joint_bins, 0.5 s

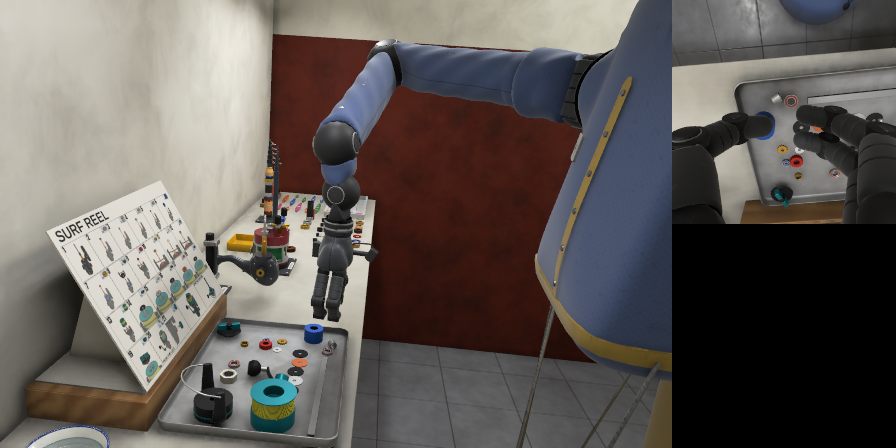R joints 98 44 -120 130 -66 -11 85, 543 -208 91, 1 2 -100, 5 100 2, 22, tips 0 -23 159, 15 22 160, -15 22 160. Torso joints 732. Base. Camera 377 807 578, 16 -95 -27, -98 -18 7

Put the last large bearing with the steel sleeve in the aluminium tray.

147 91 149 126 115 161 137 38 128 128 128 128 128 128 128 128 128 123 128 128 128
